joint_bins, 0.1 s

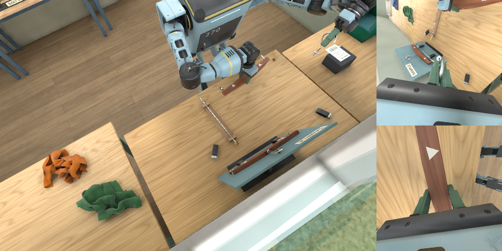R joints 108 17 -91 109 -95 90 -10, 397 -13 89, 0 -1 -100, -97 -22 0, 41. L joints 100 41 -35 79 105 -98 52, 569 235 355, 13 -73 -67, -13 66 -74, 4. Torso joints 436. Base. Camera 976 -520 1074, -43 9 -90, 44 89 -12

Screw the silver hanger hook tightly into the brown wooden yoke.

128 128 128 128 128 128 128 72 128 128 128 128 128 128 128 1 128 128 128 128
